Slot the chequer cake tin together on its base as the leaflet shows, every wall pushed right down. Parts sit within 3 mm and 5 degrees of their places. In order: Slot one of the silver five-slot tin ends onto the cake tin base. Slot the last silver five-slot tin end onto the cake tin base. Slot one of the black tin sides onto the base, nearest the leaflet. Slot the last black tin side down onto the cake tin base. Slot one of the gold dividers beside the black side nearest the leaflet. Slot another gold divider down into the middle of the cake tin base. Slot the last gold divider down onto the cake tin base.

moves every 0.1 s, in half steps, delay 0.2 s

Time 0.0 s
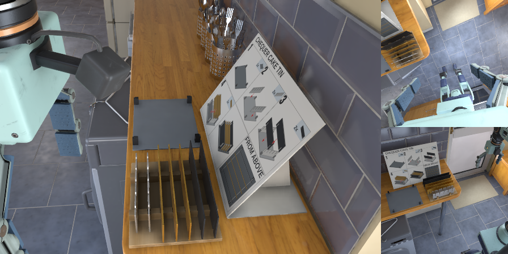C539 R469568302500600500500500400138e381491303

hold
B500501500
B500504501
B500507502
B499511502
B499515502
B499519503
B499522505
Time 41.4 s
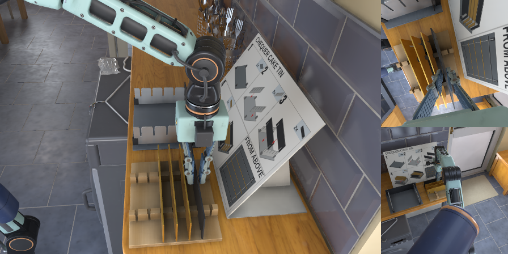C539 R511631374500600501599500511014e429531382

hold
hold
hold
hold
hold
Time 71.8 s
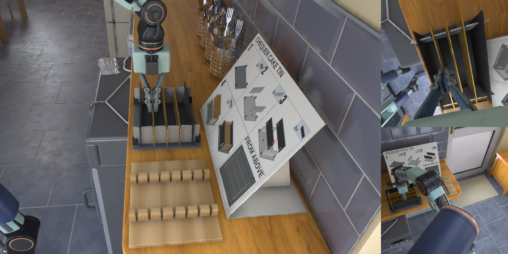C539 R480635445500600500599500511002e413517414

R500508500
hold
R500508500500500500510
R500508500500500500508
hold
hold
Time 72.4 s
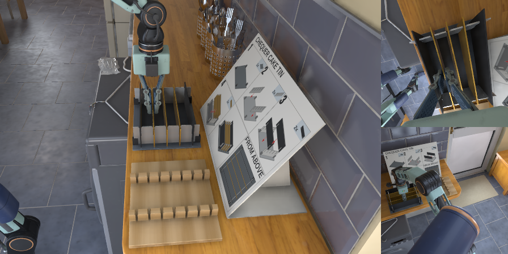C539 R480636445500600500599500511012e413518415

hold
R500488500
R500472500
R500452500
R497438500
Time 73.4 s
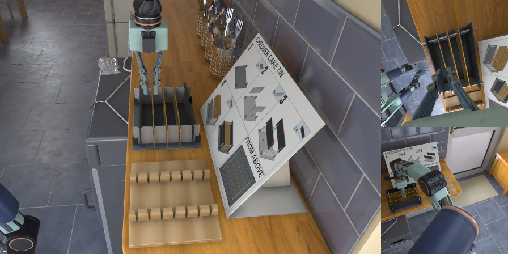C539 R479617445501600501599499511018e407511412

R477444499499500502540
R482456503500500500540
R486468501500500500540
R493484499499500502540
R498496499499500502540
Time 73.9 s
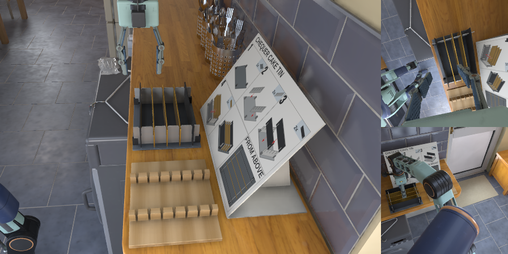C539 R473602445501600501599499511085e399504408

R502502501500500500532
hold
hold
hold
hold
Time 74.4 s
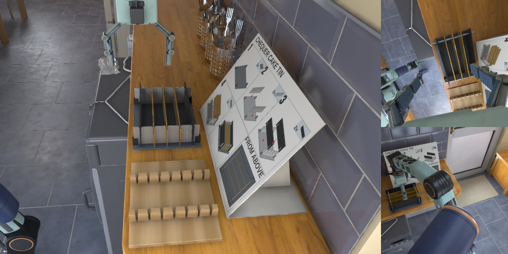C539 R473601445500600501599500511138e398504408

hold
hold
hold
hold
hold
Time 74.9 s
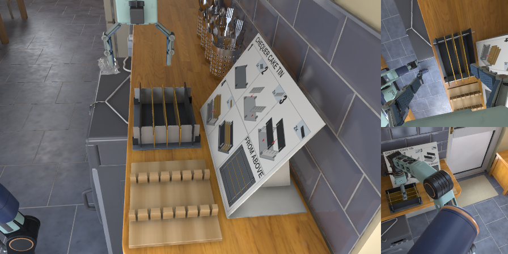C539 R473601445500600501599500511138e398504408

hold
hold
hold
hold
hold
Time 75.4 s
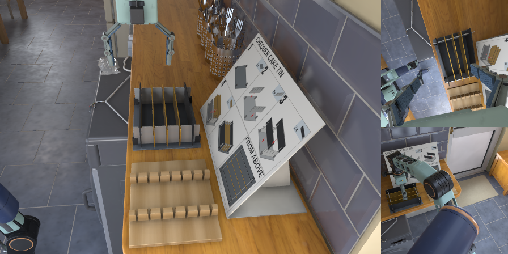C539 R473601445500600501599500511138e398504408

done
